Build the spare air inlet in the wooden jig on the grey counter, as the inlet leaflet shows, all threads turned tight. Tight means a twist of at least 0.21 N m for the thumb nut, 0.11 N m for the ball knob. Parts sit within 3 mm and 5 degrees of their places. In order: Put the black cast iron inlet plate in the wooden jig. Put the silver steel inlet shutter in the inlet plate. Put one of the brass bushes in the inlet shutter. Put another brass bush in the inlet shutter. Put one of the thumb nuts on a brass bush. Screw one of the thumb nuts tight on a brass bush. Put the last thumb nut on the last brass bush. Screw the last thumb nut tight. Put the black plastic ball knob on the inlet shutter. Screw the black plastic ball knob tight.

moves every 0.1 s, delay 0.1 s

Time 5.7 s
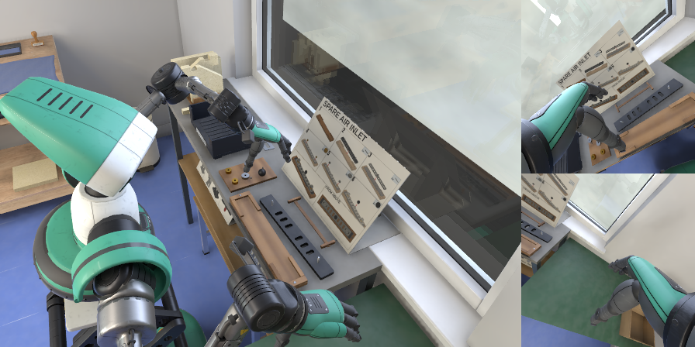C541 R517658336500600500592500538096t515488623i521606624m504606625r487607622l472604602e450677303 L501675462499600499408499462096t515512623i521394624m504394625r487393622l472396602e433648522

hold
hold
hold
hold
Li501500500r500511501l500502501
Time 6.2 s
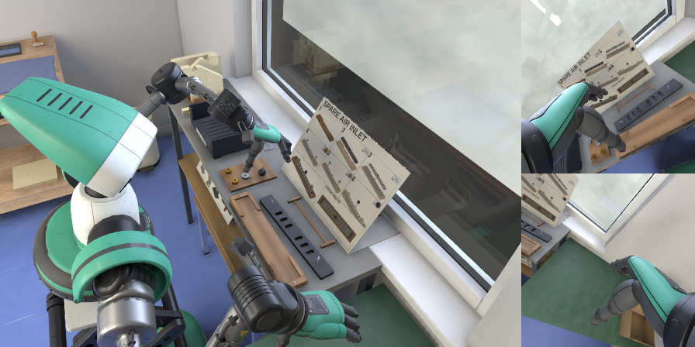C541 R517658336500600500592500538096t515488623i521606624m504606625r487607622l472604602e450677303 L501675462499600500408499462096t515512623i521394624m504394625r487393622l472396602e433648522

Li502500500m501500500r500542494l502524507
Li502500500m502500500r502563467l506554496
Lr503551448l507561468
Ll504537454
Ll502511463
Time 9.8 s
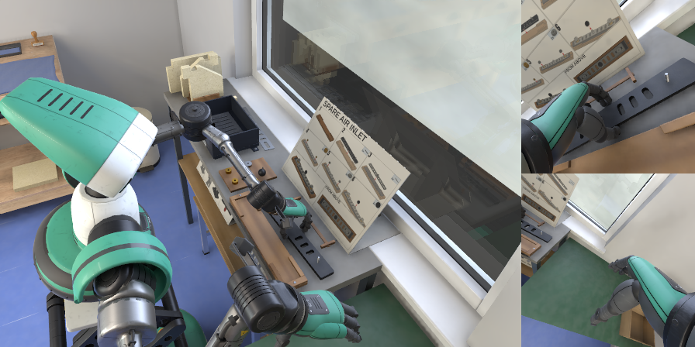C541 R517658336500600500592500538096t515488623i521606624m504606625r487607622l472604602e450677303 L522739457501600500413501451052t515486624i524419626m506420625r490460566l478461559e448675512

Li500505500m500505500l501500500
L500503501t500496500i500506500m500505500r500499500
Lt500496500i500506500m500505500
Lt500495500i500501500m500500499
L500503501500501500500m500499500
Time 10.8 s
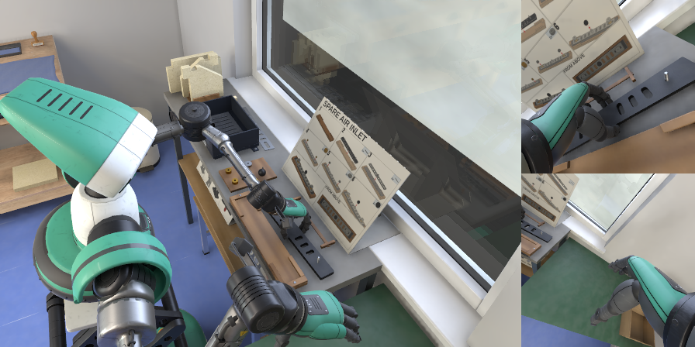C541 R517658336500600500592500538096t515488623i521606624m504606625r487607622l472604602e450677303 L522739457500600499412500452044t515483625i524424626m506424626r490460566l479461559e448675512

L500495500t503464489i498519495m499517494r500500497l500500497
L500493500t504456483i498523494m499520493
L500491500r500500497l501500497
L500489500t504456482i497524493m499521492r500500497
L500487500t504457483l501499498
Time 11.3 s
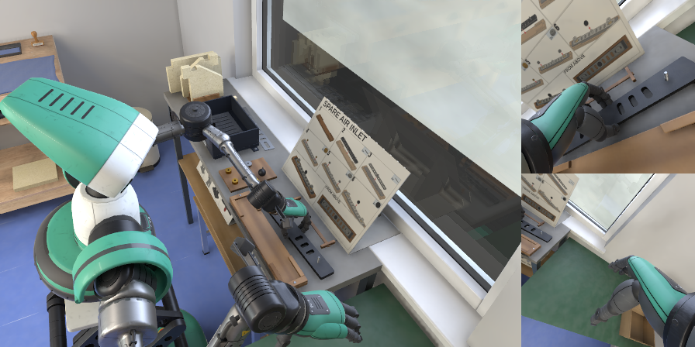C541 R517658336500600500592500538096t515488623i521606624m504606625r487607622l472604602e450677303 L522738457500600500412500452040t515480624i524426625m506426625r491460562l479461556e448675512

L499487500r500500497l500500498
L499486500
Lr499500497l500500498
hold
hold
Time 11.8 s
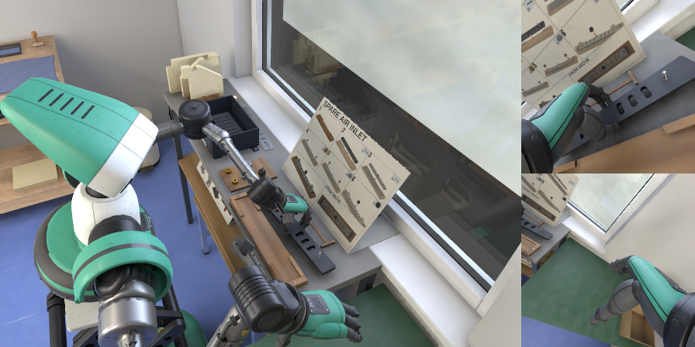C541 R517658336500600500592500538096t515488623i521606624m504606625r487607622l472604602e450677303 L522734457500600500412500452040t515480625i523426625m505426625r490460559l479460553e448673512

Lr500499499l500499499
hold
L499495499
L498495499r500499499l500499499
hold
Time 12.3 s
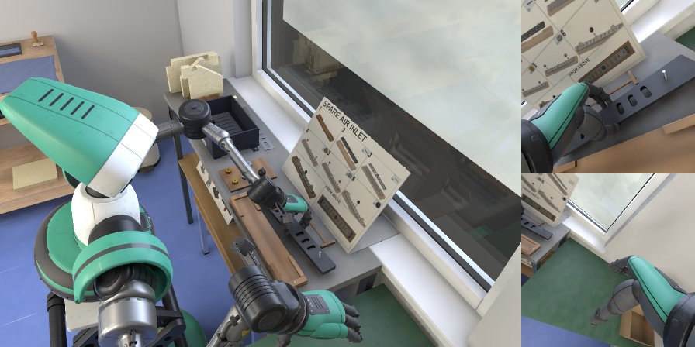C541 R517658336500600500592500538096t515488623i521606624m504606625r487607622l472604602e450677303 L522734457500600500412500452040t515480625i523426625m505426625r490459557l478459552e448673512

hold
Lt504457483r500499499
hold
L499494500
L499486499
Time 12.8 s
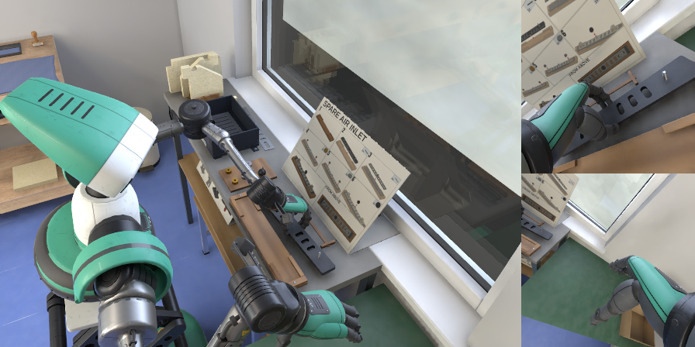C541 R517658336500600500592500538096t515488623i521606624m504606625r487607622l472604602e450677303 L522734457500600500412500452040t515480625i523426625m505426625r490458556l478459551e448673512

L497476499
L488469499500501500500e495485505
L478470498500502500500e491484510
L469481497500503500500e489489514
L467492498500503500500e490495513
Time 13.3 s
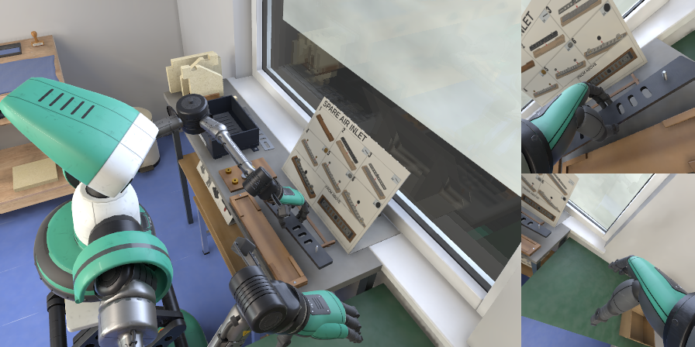C541 R517658336500600500592500538096t515488623i521606624m504606625r487607622l472604602e450677303 L517724456500600500412500453040t515480625i523426625m505426625r490458556l478459551e445668516

L473499498500503501500e492499511
L482497499e494498507
L490497499500501500500e497498503
L493497499e498498502
Lt503457483r499499500e499498501
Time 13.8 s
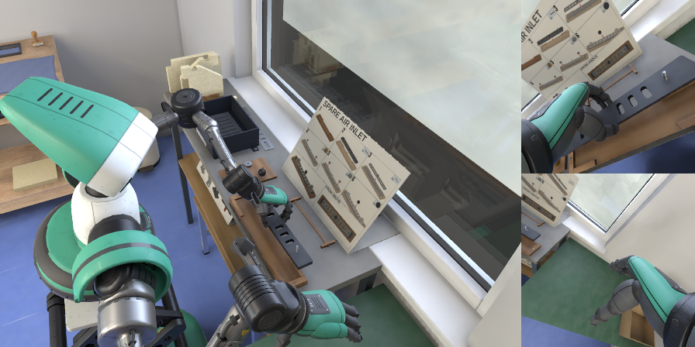C541 R517658336500600500592500538096t515488623i521606624m504606625r487607622l472604602e450677303 L507725456500600500410500456040t515481625i523426625m505426625r490458556l478459551e442668520

hold
L499495500
hold
L498495500500501500500
hold
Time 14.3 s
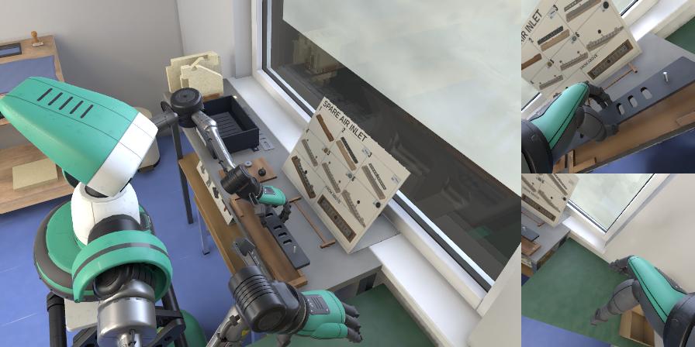C541 R517658336500600500592500538096t515488623i521606624m504606625r487607622l472604602e449677303 L506725455500600500410500456040t514481625i523426625m505426625r489457556l478459551e442668520

L499496500
hold
hold
L493500496504500497500
L486504493507500493500
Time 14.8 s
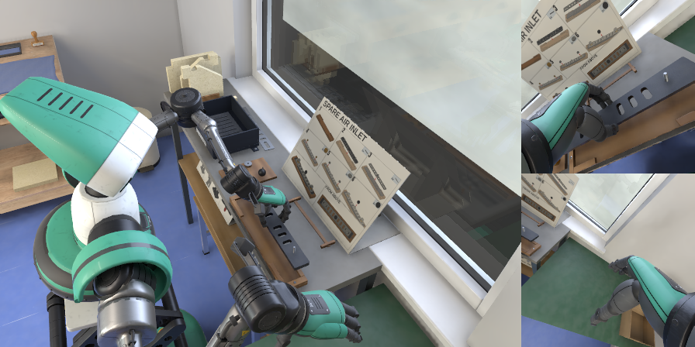C541 R517658336500600500592500538096t515488623i521606624m504606625r487607622l472604602e449677303 L506725456500600500410500457040t514481624i523426625m505426625r489457556l478459551e442668520

L483508491508500492500
L485508493507500493500
L490508495
L494507498e502501498
L498504499e501500499
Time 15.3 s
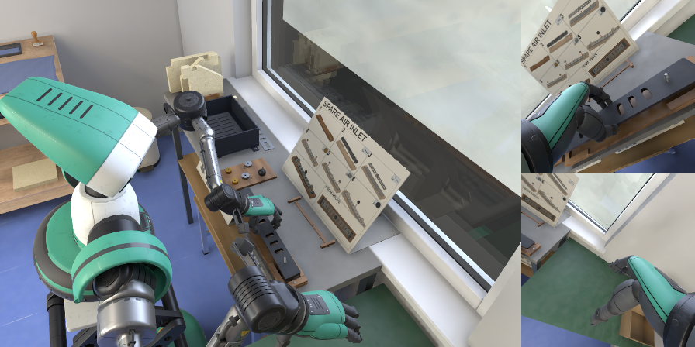C541 R517658336500600500592500538096t515488623i521606624m504606625r487607622l472604602e449677303 L500731453510599510410514458040t514481625i523426625m505426625r489457556l478459551e444669517

L498502499e501500498
L499498498e501500498
L499497498e501499498
L500496497e502499497
L501496497e502499497
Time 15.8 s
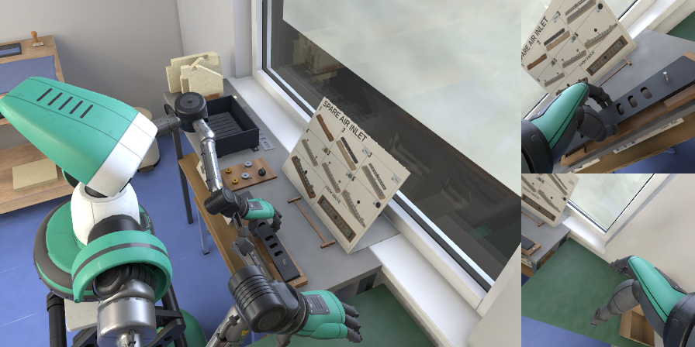C541 R517658336500600500592500538096t515488623i521606624m504606625r487607622l472604602e450677303 L500733452510599510410513458040t514481625i523426625m505426625r489457556l478459551e445669516

L500497498e501500499
L500497499498500499500e499500501
L499499499e498501503
L499498499498500499500e498501503
L497498498e499500501
